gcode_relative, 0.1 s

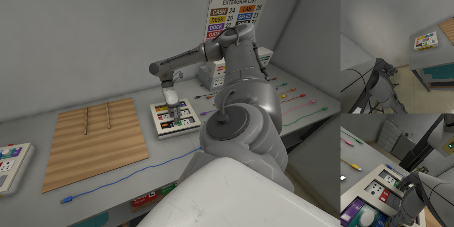R 422 -516 73, 0 0 -100, -81 59 0, 78, tips 11 5 134, 26 99 136, 7 99 135, -11 46 60. L 406 561 310, 0 0 -100, -100 0 0, 104, tips 9 10 133, 25 -112 135, 6 -113 135, -11 -113 131. Base. Head -52 46. Camera 102 -64 642, 42 -55 -72, -79 -61 0

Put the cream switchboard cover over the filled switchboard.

T1 G91 G1 X0.0 Y0.0 Z0.0 A0.0 B0.1 C-0.2 S76.8
T1 M100 (thumb) 0.5 -3.1 0.0
T1 M100 (index) 0.0 2.0 0.0
T1 M100 (middle) 0.0 1.5 0.0
